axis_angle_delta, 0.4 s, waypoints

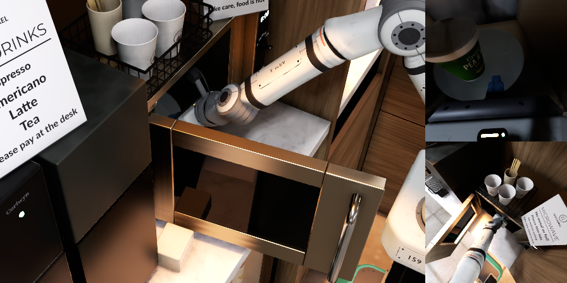R 211 -645 15, -6 -77 -63, -100 8 0, 0. Camera 1038 -76 970, -61 -34 -71, -51 86 3

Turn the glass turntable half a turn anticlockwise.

position: -4.1 -2.1 -0.6; rotation: 0.12 0.06 -0.99 3.3
